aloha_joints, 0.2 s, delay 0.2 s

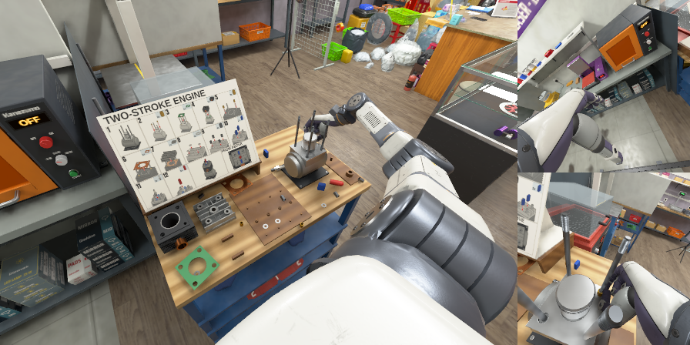R joints 13 64 2 45 100 -61 -34, 473 -687 116, 10 36 -93, 98 -21 2, 0, tips 18 44 98, 19 57 107, 6 43 74, -10 40 65, -21 39 59. L joints -7 88 55 110 93 -100 19, 391 469 516, 0 0 -100, -100 0 0, 96, tips 15 12 123, 21 -106 124, 4 -106 125, -13 -107 122, -28 -104 102. Torso joints 775. Base. Head -44 47. Camera 103 -54 687, 49 -48 -73, -70 -72 0
[-0.123, 1.543, 0.954, 1.919, 1.616, -1.752, 0.330, 1.00, 0.015, 0.012, 0.123, 0.021, -0.106, 0.124, 0.004, -0.106, 0.125, -0.013, -0.107, 0.122, -0.028, -0.104, 0.102, 0.224, 1.118, 0.034, 0.791, 1.753, -1.061, -0.593, 0.00, 0.018, 0.044, 0.098, 0.019, 0.057, 0.107, 0.006, 0.043, 0.074, -0.010, 0.040, 0.065, -0.021, 0.039, 0.059, 0.775, 0.000, 0.000, 0.000, -0.770, 0.819]

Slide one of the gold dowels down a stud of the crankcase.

[-0.129, 1.556, 0.947, 1.912, 1.619, -1.740, 0.333, 1.00, 0.015, 0.012, 0.123, 0.021, -0.106, 0.124, 0.004, -0.106, 0.125, -0.013, -0.107, 0.122, -0.028, -0.104, 0.102, 0.240, 1.095, 0.009, 0.779, 1.735, -1.059, -0.598, 0.23, 0.018, 0.015, 0.114, 0.017, 0.065, 0.108, 0.006, 0.043, 0.074, -0.010, 0.040, 0.065, -0.021, 0.039, 0.059, 0.774, 0.000, 0.000, 0.001, -0.769, 0.819]
